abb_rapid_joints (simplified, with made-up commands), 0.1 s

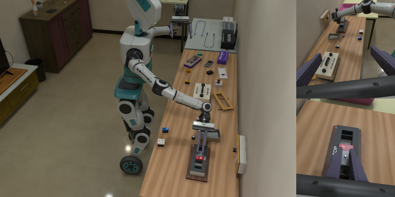R joints 78 49 -99 46 -132 79 105, 526 -693 83, -7 -74 -67, -100 9 0, 18. L joints 68 47 -19 122 -66 84 1, 355 81 450, 14 -85 -51, -98 -20 6, 128. Torso joints 376. Base. Camera 421 -1926 1339, -13 80 -59, 99 15 -2
T_ROB_R: MoveAbsJ [77.7,49.5,-99.3,46.4,-132.1,78.6,105.2], v10, fine, tool0;
T_ROB_R: g_MoveTo 18.0;
T_ROB_L: MoveAbsJ [68.1,47.2,-19.0,122.5,-65.7,83.9,1.3], v10, fine, tool0;
T_ROB_L: g_MoveTo 128.0;
Set_torso [376.2];
Set_base [0.0,0.0,0.0];

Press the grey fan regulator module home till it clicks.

T_ROB_R: MoveAbsJ [77.3,49.2,-99.3,45.8,-132.0,78.2,105.2], v30, fine, tool0;
